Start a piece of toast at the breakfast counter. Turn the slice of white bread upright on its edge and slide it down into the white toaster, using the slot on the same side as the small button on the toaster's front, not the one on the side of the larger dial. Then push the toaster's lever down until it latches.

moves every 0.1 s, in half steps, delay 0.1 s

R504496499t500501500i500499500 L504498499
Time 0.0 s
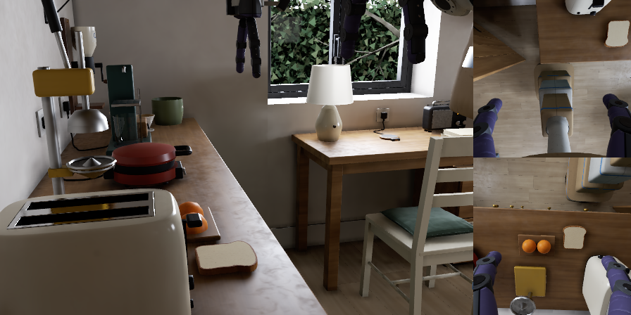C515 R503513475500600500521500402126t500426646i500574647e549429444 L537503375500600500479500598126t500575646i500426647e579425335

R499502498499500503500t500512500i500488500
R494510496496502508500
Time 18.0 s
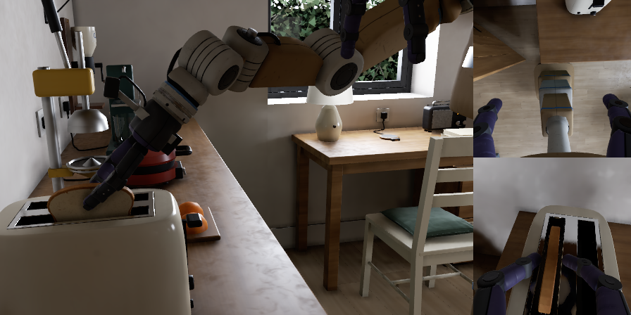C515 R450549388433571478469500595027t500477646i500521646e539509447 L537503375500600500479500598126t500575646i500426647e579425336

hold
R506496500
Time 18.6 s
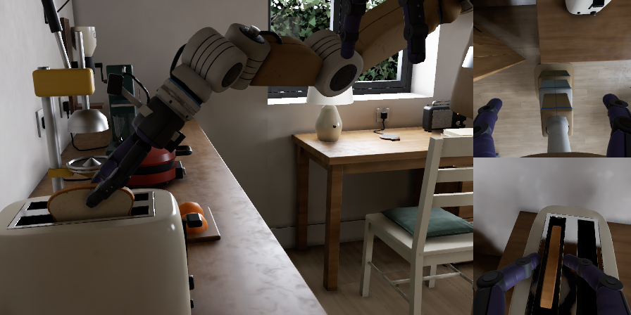C515 R452546388432570478469500595028t500477646i500522646e539510449 L537503375500600500479500598126t500575646i500426647e579425336

R544468506500496500500
R548476511496492501500
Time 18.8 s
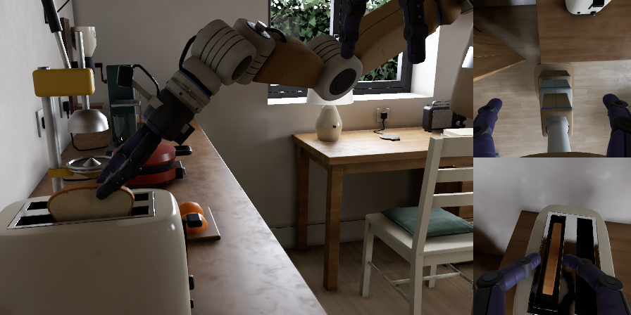C515 R456544389433570477468500595028t500477646i500522646e541513451 L537503375500600500479500598126t500575646i500426647e579425336

R548492518494486502500e530552528
R553514527491480505500
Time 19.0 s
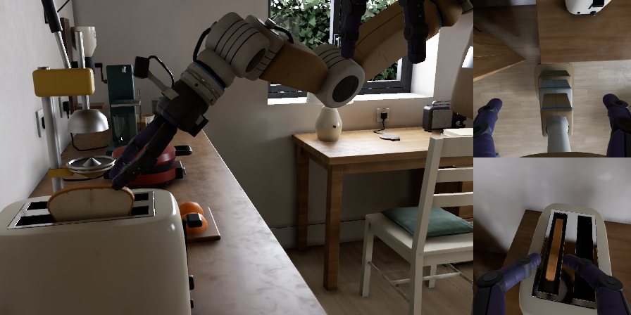C515 R461543390433569472463502593028t500477646i500522646e544519454 L537503375500600500479500598126t500575646i500426647e579425336

R561528530491476509500
R568534528493476511500
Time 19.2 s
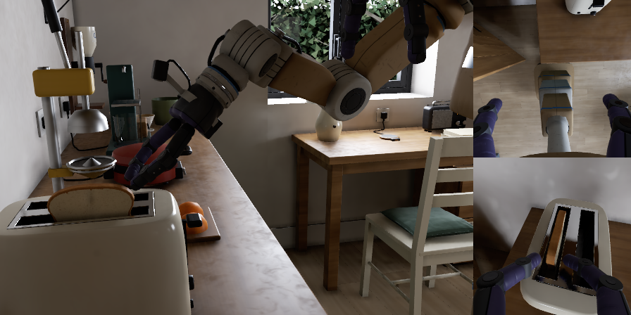C515 R467545393434566465456504590028t500477646i500522646e549526460 L537503375500600500479500598126t500575646i500426647e579425336

R575532522496476512500
R577528515499480509500e547536560
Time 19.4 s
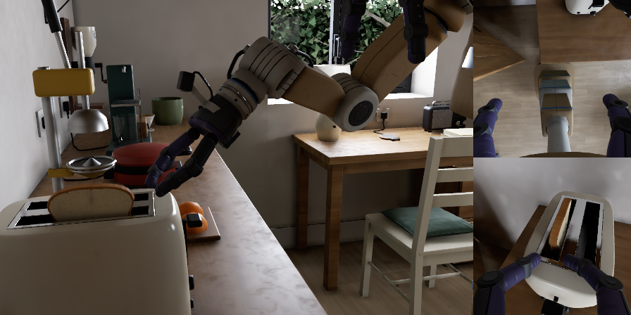C515 R474549396434562458449503586028t500477646i500522646e555532467 L537503375500600500479500598126t500575646i500426647e579425336

R570524508501486508500e540524550
R554518503501490504500e528516533
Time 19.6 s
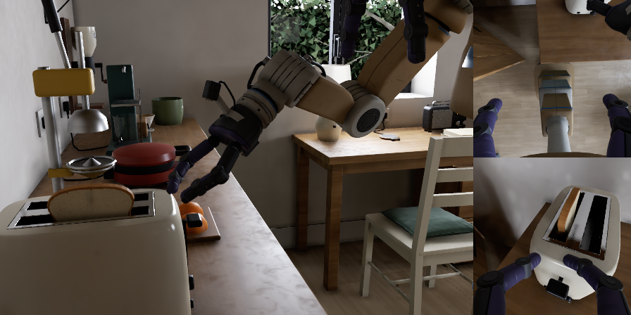C515 R482551397434561455444501583028t500477646i500522646e559534472 L537503375500600500479500598126t500575646i500426647e579425336

R536512501501494502500
R519504500
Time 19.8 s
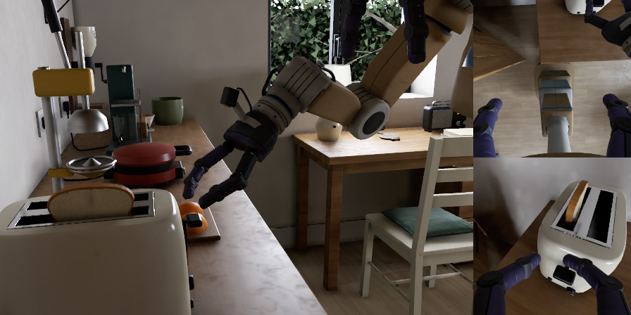C515 R485553397435560454442501582028t500477646i500522646e562536474 L537503375500600500479500598126t500575646i500426647e579425336

hold
hold
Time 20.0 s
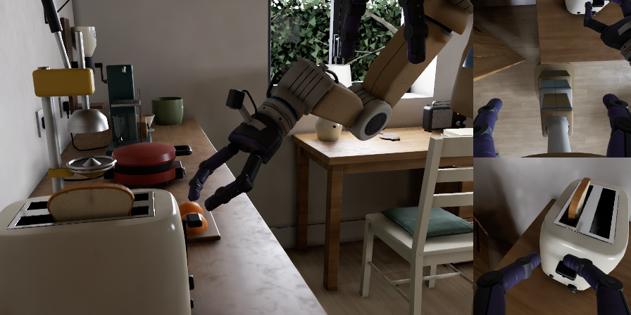C515 R486553397435560454442501582028t500477646i500522646e562536475 L537503375500600500479500598126t500575646i500426647e579425336

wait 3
R501496497
R501496496
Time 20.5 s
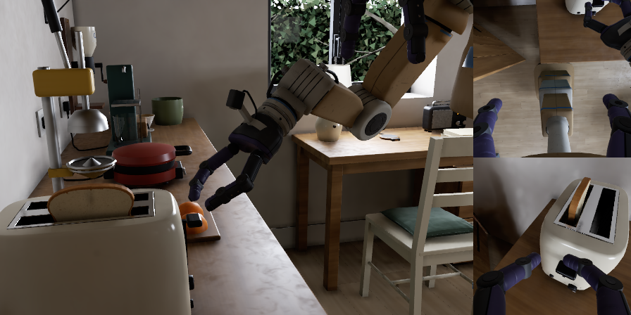C515 R486553397435560453442501582028t500477646i500522646e562536475 L537503375500600500479500598126t500575646i500426647e579425336

hold
hold
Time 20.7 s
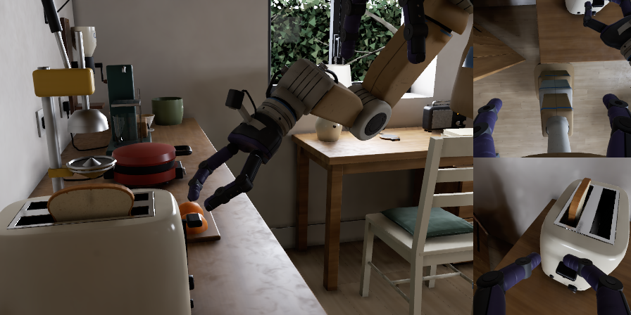C515 R486553397435560453442501581028t500477646i500522646e562536474 L537503375500600500479500598126t500575646i500426647e579425336

hold
R504504501
R503516501
